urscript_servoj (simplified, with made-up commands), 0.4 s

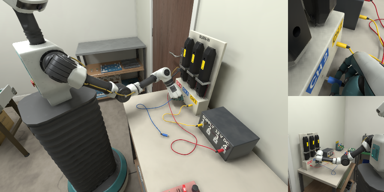R joints 42 8 55 -28 -85 124, 612 -421 41, 51 -6 -86, -44 -88 -20, 1, tips 17 34 106, 18 57 108, 7 45 63, -10 42 56, -22 42 51. Torso joints 439. Base. Camera -114 -837 660, 54 60 -59, 72 -69 -3
servoj([0.7324, 0.1455, 0.9630, -0.4889, -1.4810, 2.1575])
rq_move(251)
set_thumb([0.017, 0.034, 0.106])
set_index([0.018, 0.057, 0.108])
set_middle([0.007, 0.045, 0.063])
set_ring([-0.010, 0.042, 0.056])
set_little([-0.022, 0.042, 0.051])
set_torso([0.439])
set_base([0.000, 0.000, 0.0000])

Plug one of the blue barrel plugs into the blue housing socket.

servoj([0.7515, 0.1491, 0.9256, -0.4886, -1.4627, 2.1628])
rq_move(255)
set_thumb([0.019, 0.041, 0.104])
set_index([0.020, 0.049, 0.103])
set_ring([-0.011, 0.042, 0.056])
set_little([-0.021, 0.042, 0.051])
set_base([0.000, 0.000, 0.0005])
